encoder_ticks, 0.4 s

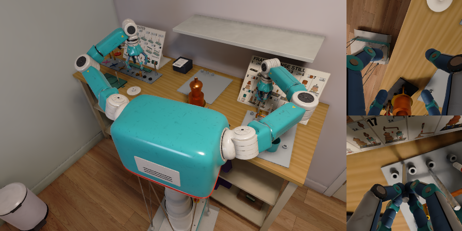R joints 79 55 -67 76 -90 92 15, 555 -304 988, 1 -1 -100, -93 -38 0, 4, tips 0 -8 123, 10 0 123, 0 10 124, -8 0 123. L joints 80 83 -43 103 -70 115 100, 394 382 1177, 0 0 -100, 57 82 0, 80, tips 0 47 123, 47 0 123, 0 -46 123, -47 0 123. Torso joints 451. Base. Camera -469 -287 1798, 63 35 -70, 41 -91 -8
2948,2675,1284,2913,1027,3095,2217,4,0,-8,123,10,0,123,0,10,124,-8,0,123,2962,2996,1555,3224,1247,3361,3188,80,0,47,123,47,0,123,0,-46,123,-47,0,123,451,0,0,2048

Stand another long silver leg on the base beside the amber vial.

2967,2686,1292,2934,1041,3118,2234,0,0,2,117,-4,0,115,0,-7,115,5,0,115,2962,2997,1555,3225,1247,3361,3188,80,0,47,123,47,0,123,0,-47,123,-46,0,123,451,0,0,2048
